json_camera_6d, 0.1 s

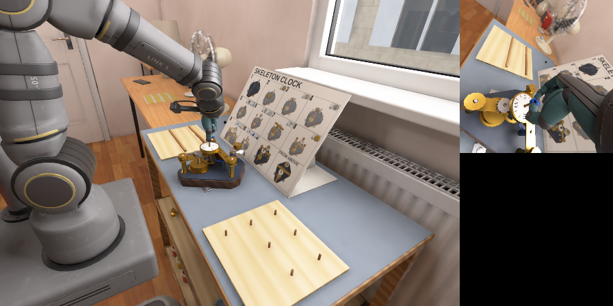R -56 -40 690, -1 87 50, 7 -49 87, 3, tips 15 27 90, 15 48 92, 5 37 58. Base. Camera 428, 1 -87 -50
{"arm": {"position": [-0.056, -0.040, 0.690], "rotation": [-0.998, -0.043, 0.052, 0.067, -0.494, 0.867], "gripper": 0.003, "thumb": [0.015, 0.027, 0.090], "index": [0.015, 0.048, 0.092], "middle": [0.005, 0.037, 0.058]}, "base": [0.000, 0.000, 0.000]}

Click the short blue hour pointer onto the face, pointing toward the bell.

{"arm": {"position": [-0.056, -0.037, 0.692], "rotation": [-0.998, -0.043, 0.051, 0.066, -0.494, 0.867], "gripper": 0.000, "thumb": [0.015, 0.029, 0.089], "index": [0.015, 0.045, 0.091], "middle": [0.005, 0.037, 0.058]}, "base": [0.000, 0.000, 0.000]}
